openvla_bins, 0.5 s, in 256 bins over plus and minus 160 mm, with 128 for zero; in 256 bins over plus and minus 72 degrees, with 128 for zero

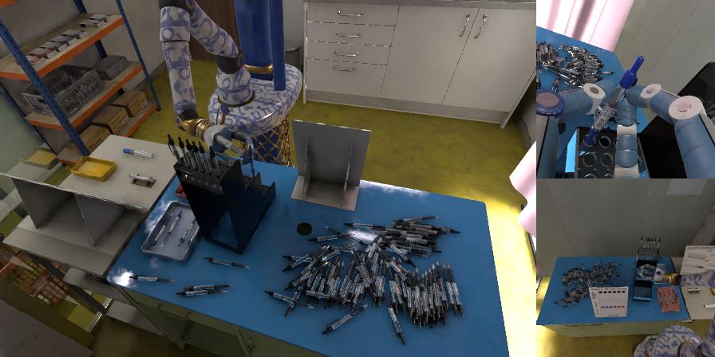R -58 -60 852, 76 49 -43, -65 60 -47, 7, tips 0 -18 146, 7 5 146, -5 5 147. Base. Camera 858, -7 -68 -73

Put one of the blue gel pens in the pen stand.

127 132 132 128 128 128 0 128 128 128 128 128 128 128 128 128 128 128 128
